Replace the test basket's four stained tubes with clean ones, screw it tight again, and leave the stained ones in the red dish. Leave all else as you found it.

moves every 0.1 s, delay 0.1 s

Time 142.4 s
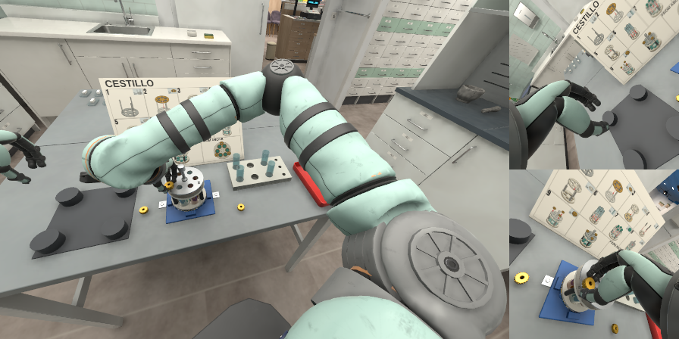C545 R450596325500600500509500600022t513522604i520557606m506557605e514532332 L394574313500600500528500404030t512481604i520439605m505439605e385515219

Rt500501500i500499500m500499500
R501499499499499500500t500503499i499499499m499498499
R501499499499487500500t501507497i499497498m499497498
R501499499500467500500t501510497i499495498m499495498
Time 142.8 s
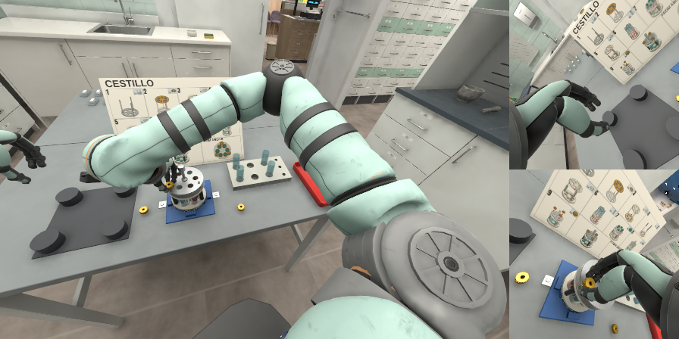C545 R450596325500600499506501600017t513525604i520554605m505555606e514532332 L394574313500600500528500404030t512481604i520439605m505439605e385516219

R502499499500454500500t501508498m500495498
R503499500500450500500t500507498
R502498500500450501500t499508498i500495499m500494498
R502498500500449501500t498508498m500495498
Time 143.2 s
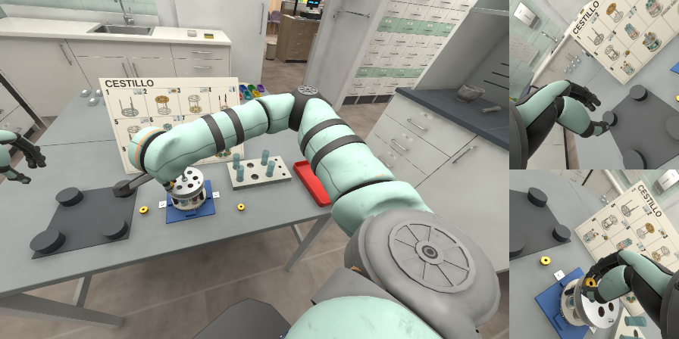C545 R451596325501600499442501581014t515526604i520553605m505555605e529544338 L394574313500600500528500404030t512481604i520439605m505439605e385516219

R502499500500449501500
R501499501500449501500i499496499
R501499501500449501500
R501499501499449501500
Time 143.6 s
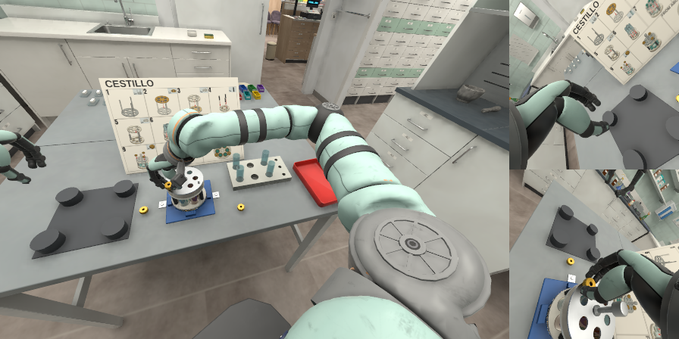C545 R451596325501600501401501517014t514526604i520552605m505554605e544552340 L394574313500600500528500404030t512481604i520439605m505439605e385516219

R500498501499461501500t497508497
R499498501499482501500
R500499500499495501500
hold
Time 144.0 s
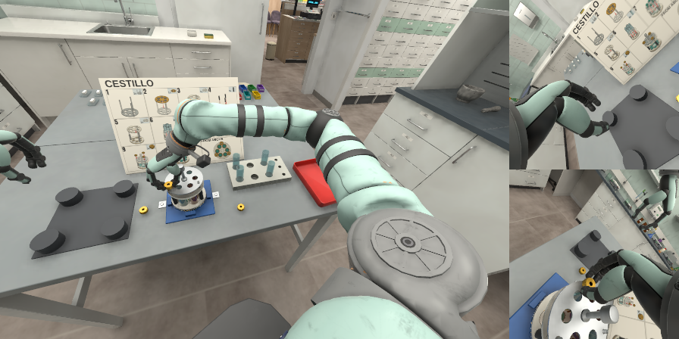C545 R451596325500600500404500472014t514526604i520552605m505554605e545556340 L394574313500600500528500404030t512481604i520439605m505439605e385516219

R500498500
R500498500500501499500t498504499i500498499m500498499
R500499500500502499500t501500500i500501500m500499500
R500499500500514500500t500499500m500501500
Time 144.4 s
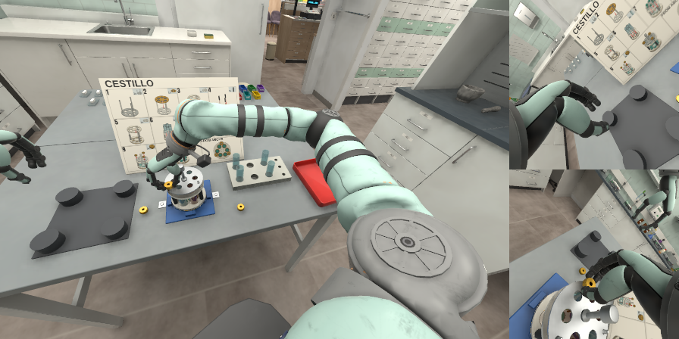C545 R451596325500600500404500472015t514526604i520552605m505555605e545556340 L394574313500600500528500404030t512481604i520439605m505439605e385516219

R501499500500533500500t500499500i500502500m500502500
R501499499500546500500e497490501
R500498498500550500500m500501500
R500497498500551500500
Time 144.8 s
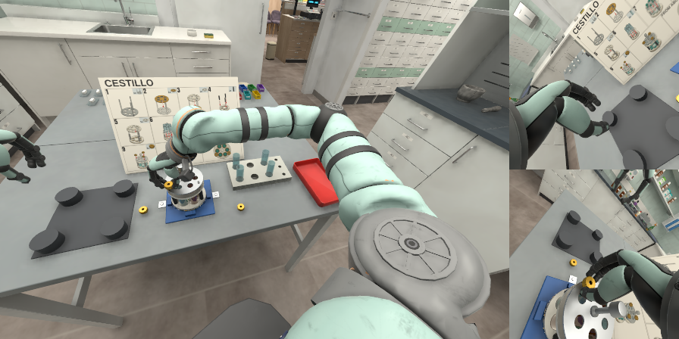C545 R451596325500600500403501524019t514524604i521555605m505556605e546552340 L394574313500600500528500404030t512481604i520439605m505439605e385515219

R499497498500551500500m500499500
R500498498500551500500
R500498498501551499500
R500499499501551499500
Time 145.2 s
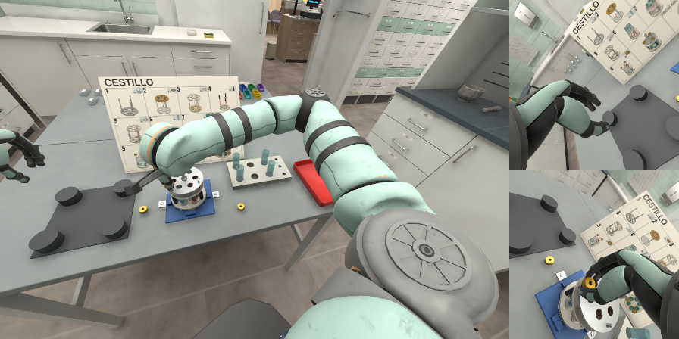C545 R451596325499600498447501585019t514524604i520555605m505556605e533545339 L394574313500600500528500404030t512481604i520439605m505439605e385515219

R500498499501550499500
R500497499501539499500
R501497499501519499500
R502498499500505499500
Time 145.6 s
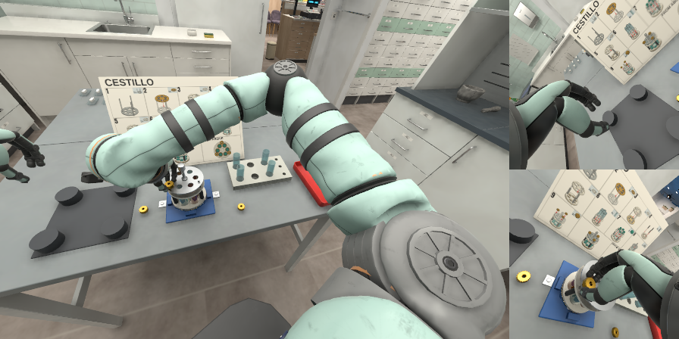C545 R451595325499600500508500600019t514524604i520555605m505556605e515532333 L394574313500600500528500404030t512481604i520439605m505439605e385515219

hold
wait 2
Rt498498500i500498500m500498500
Rt499500500i499500500m500499500
R501499499500499500500t499505499i499498499m500498499
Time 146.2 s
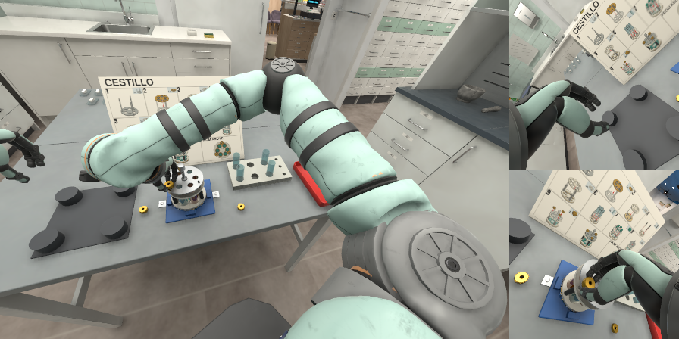C545 R451595325500600500509500600019t514524604i520555605m505555605e514531332 L394574313500600500528500404030t512481604i520439605m505439605e385515219

R501499499500495500500t500509498i499497499m500496498
R501499499500478500500t500510497i499496499
R501499499500460500500t501508498m500496499
R502498500500451500500i500496499
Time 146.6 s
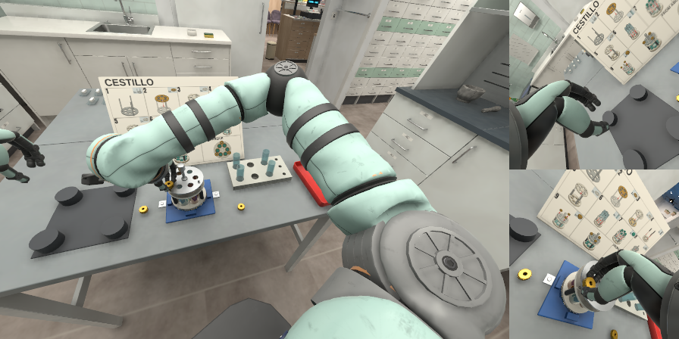C545 R451596325500600500494500600015t513526604i520554605m505555605e517534334 L394574313500600500528500404030t512481604i520439605m505439605e385515219

R502499500500449501500
R502499500500449501500t500508498
R501499500500449501500i499496499m500496499
R501499500499449501500
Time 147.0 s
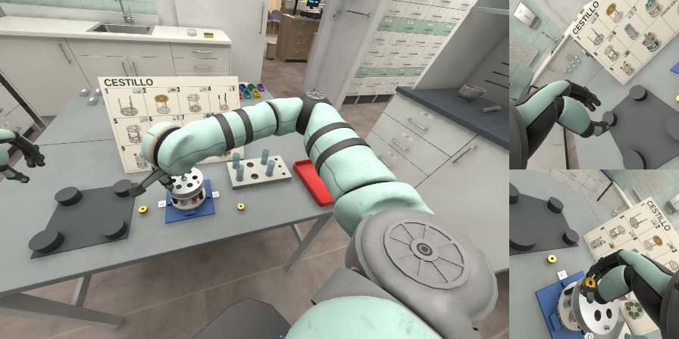C545 R451595325501600500427501569015t514526604i520554605m505554605e536548339 L394574313500600500528500404030t512481604i520439605m505439605e385515218

R501499500499449501500
R500499500500449501500
R500499500500453501500
R500498500499471501500
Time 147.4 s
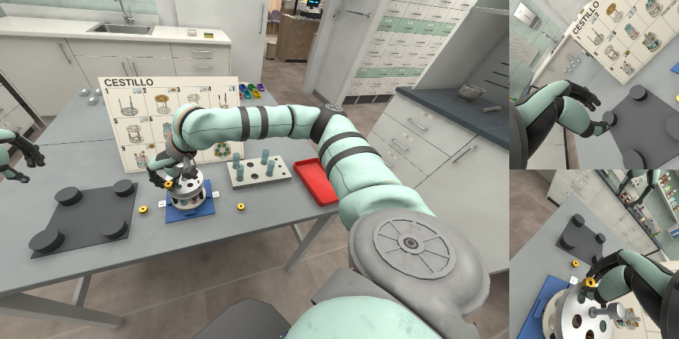C545 R451595325501600501400501498015t514526604i520554605m505554605e546553340 L394574313500600500528500404030t512481604i520439605m505439605e385515219

hold
R500499499499498500500t498508498
hold
hold
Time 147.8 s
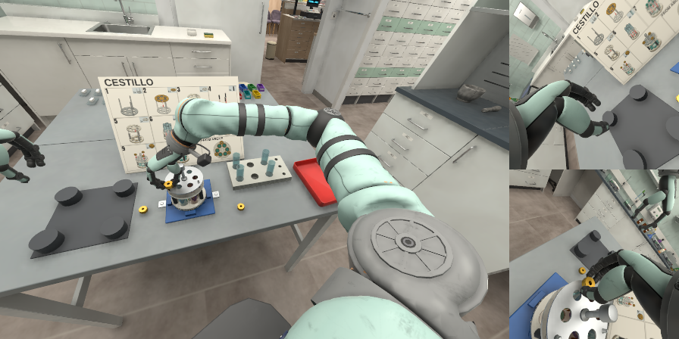C545 R451595325500600500404500472015t515526604i520554605m505554605e546555340 L394574313500600500528500404030t512481604i520439605m505439605e385515219

R500499499500501500500t498506498i500497499m500497499
R500499499500506500500t500502500i500499500m500499500
R500499499500523499500t500499500i500501500m500501500e502495500
R501499499500541499500t500499500i500502500m500502500
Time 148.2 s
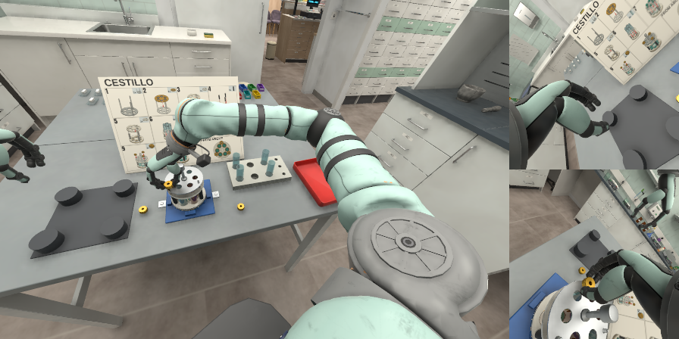C545 R451595325500600500403500476016t514525604i520554605m505554605e546555340 L394574313500600500528500404030t512481604i520439605m505439605e385515219

R501499498500549500500
R500498498500550500500
R500498498501550500500
R500498498501551500500
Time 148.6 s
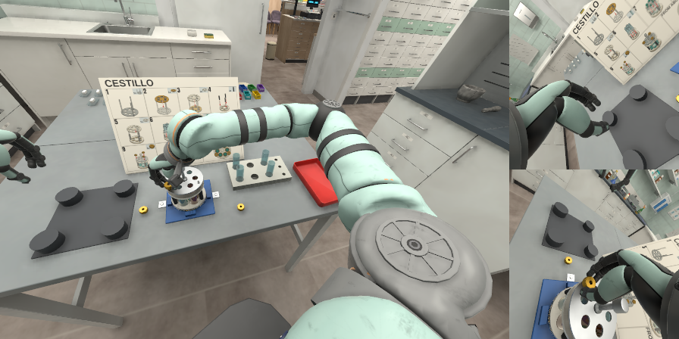C545 R451596325501600499409501542019t514524604i520556605m505556605e543550340 L394574313500600500528500404030t512481604i520439605m505439605e385515219

R499498498501551500500
R499498499501551499500
R500498499501551499500i500499500
R501497498501547499500
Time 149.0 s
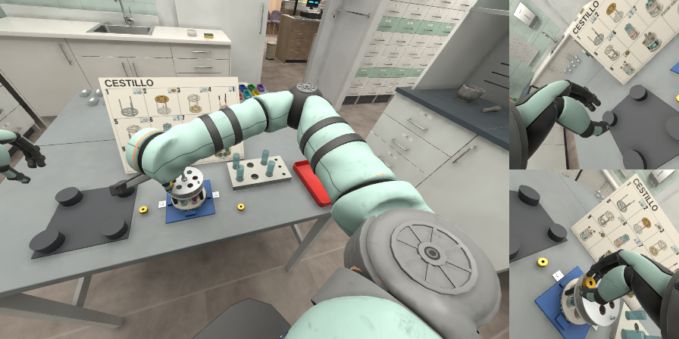C545 R451596325500600499465501594019t514524604i520556605m505556605e525541337 L394574313500600500528500404030t512481604i520439605m505439605e385515219

R501497499501529499500t501500500
R501498499500510499500
hold
R502498499500500500500
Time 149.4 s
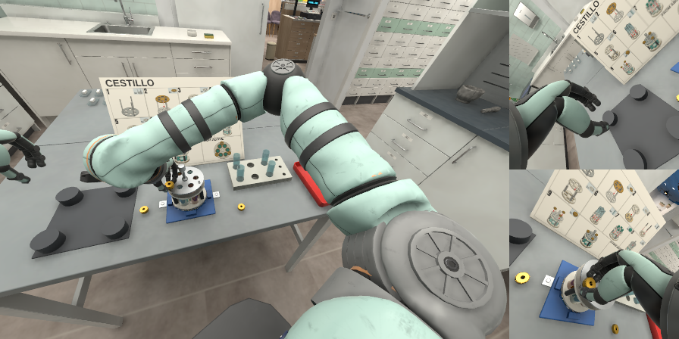C545 R451596325500600500509500600019t514524604i520555605m505556605e514532332 L394574313500600500528500404030t512481604i520439605m505439605e385515219

hold
Rt498502500i500499500m501498500
Rt498503500i500497500m501496500
Rt499501500i500501500m501500500
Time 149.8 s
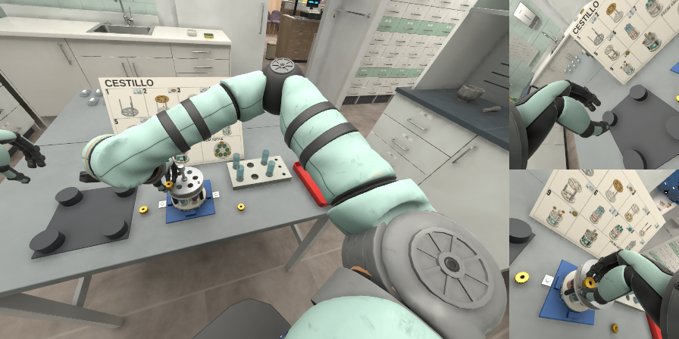C545 R451596325500600500509500600018t514525604i520555605m505556605e514531332 L394574313500600500528500404030t512481604i520439605m505439605e385515219

Rt500504499i499499500m500498499
R501499499500496500500t500508497i499497499m499496498
R501499499500477500500t500509497i499496499m499495498
R502499500500459500500t500509498i500495499m500494498
R503499500500451500500t500506498i500496499
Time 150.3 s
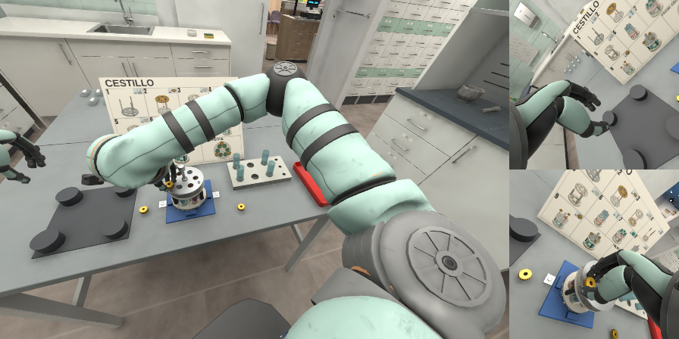C545 R451596325500600500494500600015t514527603i520555605m505555605e517534334 L394574313500600500528500404030t512481604i520439605m505439605e385515219

R502499500500450501500t500508498
R501499500500449501500
R501499500500449501500
R501499500500449501500
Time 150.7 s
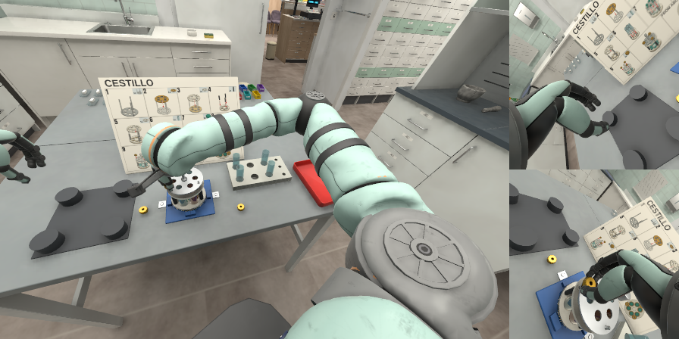C545 R451596325501600500427501569015t515526604i520553605m506554605e536548340 L394574313500600500528500404030t512481604i520439605m505439605e385515219

R501499501500449501500
R501499501499449500500e511515500
R500499500499453500500
R499498500499471501500
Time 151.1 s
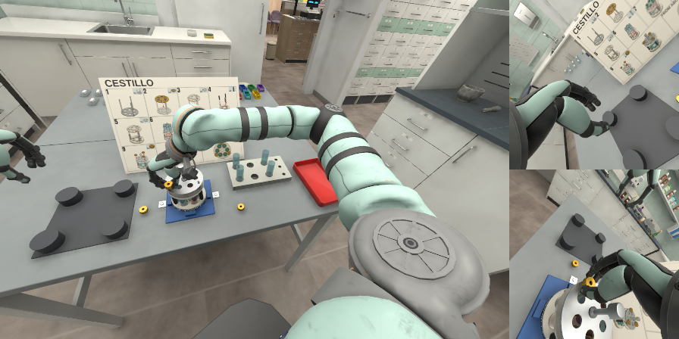C545 R451596325501600501400501498015t515527604i520554605m506554605e546554340 L394574313500600500528500404030t512481604i520439605m505439605e385515219

R500498500499490501500t497508497
hold
hold
Rt498506498i499498499m500497499
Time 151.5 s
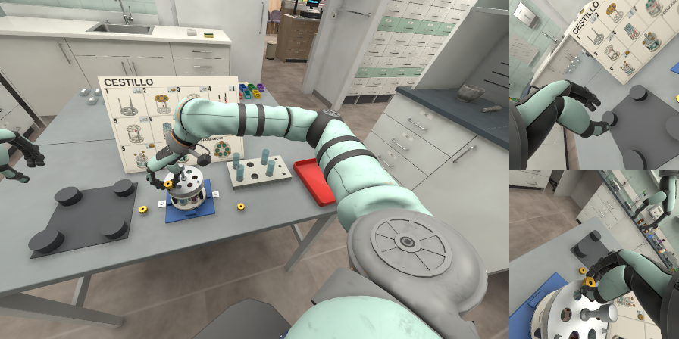C545 R451595325500600500404500472015t515526604i520554605m506554605e545556340 L394574313500600500528500404030t512481604i520439605m505439605e385515219

R500499500500506500500t500502500i500499500m500499500
R500499499500523500500t501500500i500501500m500501500
R500499499500541499500t500499500i500501500m500501500
R500499498500549500500i500501500
